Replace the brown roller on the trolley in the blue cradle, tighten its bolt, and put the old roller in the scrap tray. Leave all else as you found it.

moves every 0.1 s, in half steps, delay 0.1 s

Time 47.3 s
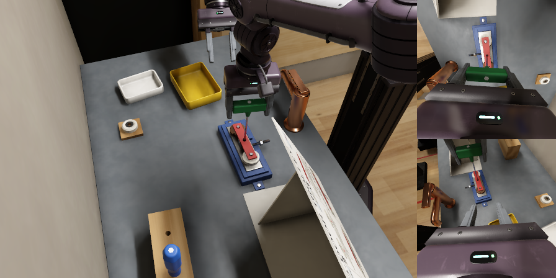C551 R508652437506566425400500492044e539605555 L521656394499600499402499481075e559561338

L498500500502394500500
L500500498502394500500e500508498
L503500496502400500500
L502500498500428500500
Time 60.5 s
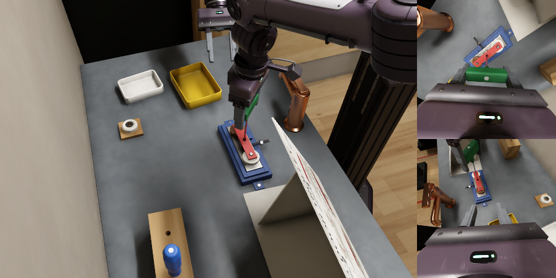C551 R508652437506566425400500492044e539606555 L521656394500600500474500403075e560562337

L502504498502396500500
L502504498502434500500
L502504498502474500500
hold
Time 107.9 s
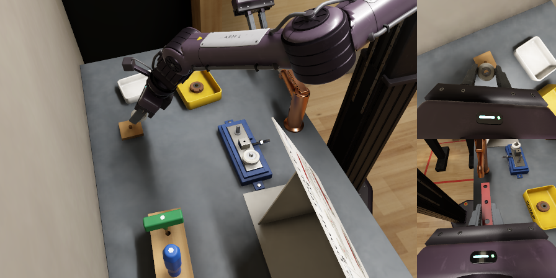C551 R538662475522566428405500470021e556574578 L456673413445583513523500597041e546581355

L607470486500510500500e549470435
L611480489500512500500
L611486487500512500500
L612494485500512500500
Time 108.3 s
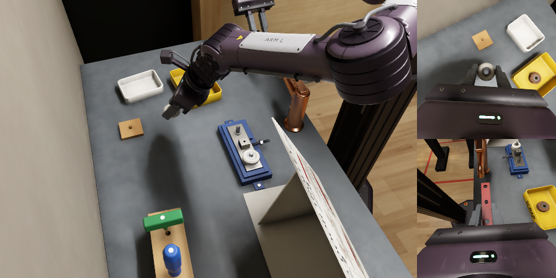C551 R538663475522566428405500470021e556574578 L479667411447583517531500595041e558576340

L611502487500512500500
L611512487500512498500
L605516486500510500500
L589520489500508500500
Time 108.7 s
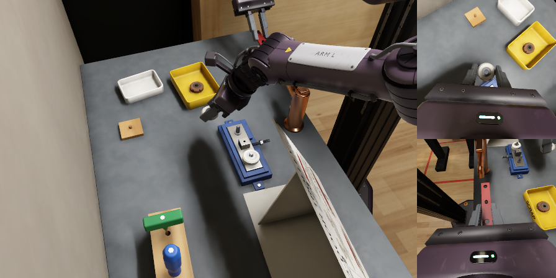C551 R538662475522566428405500470021e556575578 L503668407449583522539500592041e574575331

L568522492500508500500
L539520494e519500493
L519516497
L506508499
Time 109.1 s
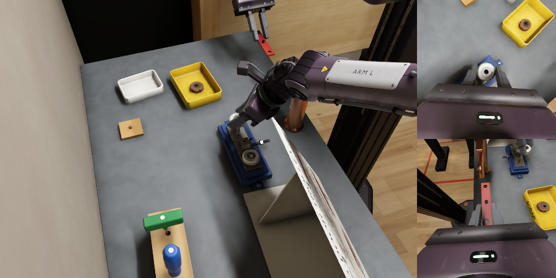C551 R538662475522566428405500470021e556575578 L515672406449583524543500590041e580576328

L504502501
hold
hold
hold
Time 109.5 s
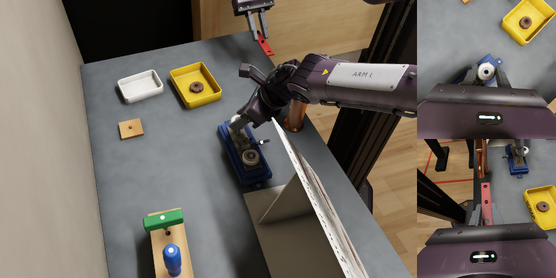C551 R538662475522566428405500470021e556575578 L516673406450583524543500590041e580576328

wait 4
L502500500
hold
hold
hold
L502500500
L502502500
L502504500502502500500
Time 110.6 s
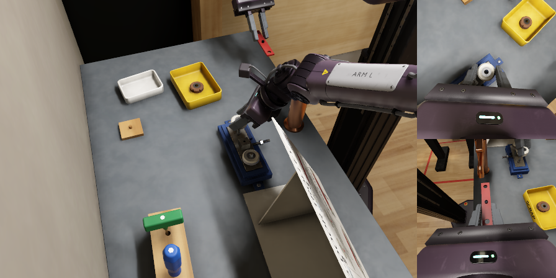C551 R538662475522566428405500470021e556575578 L516674406450583524543500590041e580576329

L500508498
L500508498
L502506500
L502506500
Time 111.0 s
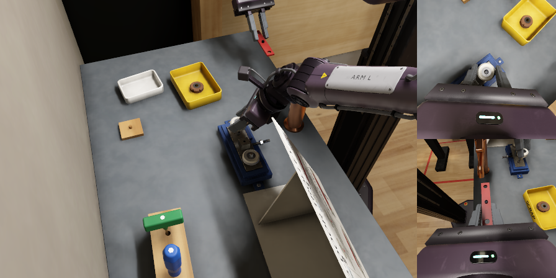C551 R538662475522566428405500470021e556575578 L516675406450583525544500590041e579577329

L502506500
L502504500
L502506500
L502508500
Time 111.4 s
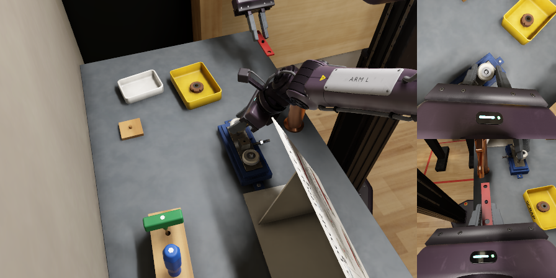C551 R538662475522566428405500470021e556575578 L515677406450583525544500590041e579577329

L502508500
L502508500
L502510500
L502510498
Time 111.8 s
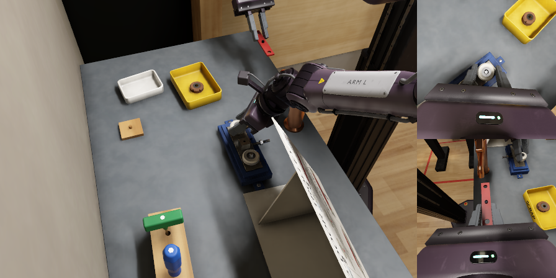C551 R538662475522566428405500470021e556575578 L515679406450583525544500590041e578579330

L502510498
L502508500
L502506500
hold
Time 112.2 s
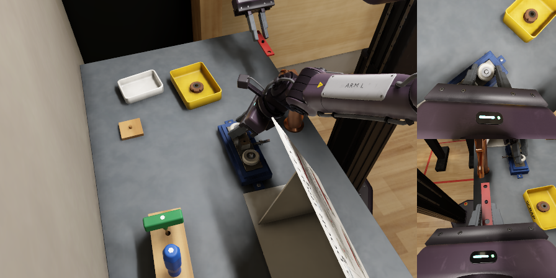C551 R538662475522566428405500470021e556575578 L515681406450583525544500590041e578580330

hold
L502500500500500500517
hold
hold
hold
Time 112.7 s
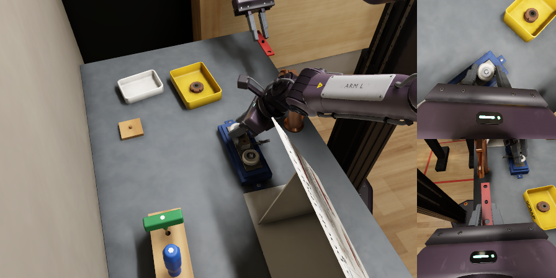C551 R538663475522566428405500470021e556575578 L516682406450583525544500590052e578580330

L502500498
hold
hold
hold
R496498489 L502488500
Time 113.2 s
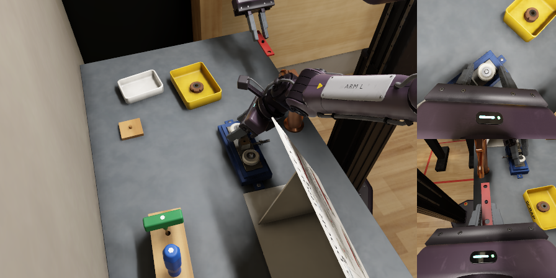C551 R538662475522566428405500470021e556575578 L516682406450583525544500590058e578580330

R488498474 L498476500500498500505
R477496452 L485460494503490496500
R468494432 L468448487507484491512
R462494417 L447446478513472484500
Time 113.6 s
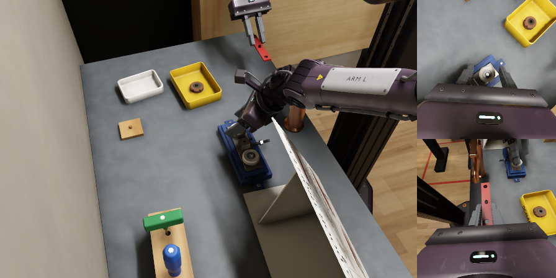C551 R534662467522566428405500470021e554582576 L513675405450583524540497592061e578578329

R461494409 L432448467517460478508e466472509
R464496405 L430452455518452476500
R466498404 L434458443518446474508
R474502403 L443464435518444472500
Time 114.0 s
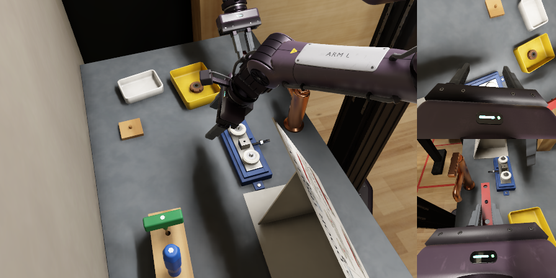C551 R525662447522566428405500470021e546600563 L498665397457588520508482598083e574572330

R481506402 L452468430518442472508
R487508401 L459472427516440474500
R491510399 L463476423514438474507
R497512400 L465476424512438476500
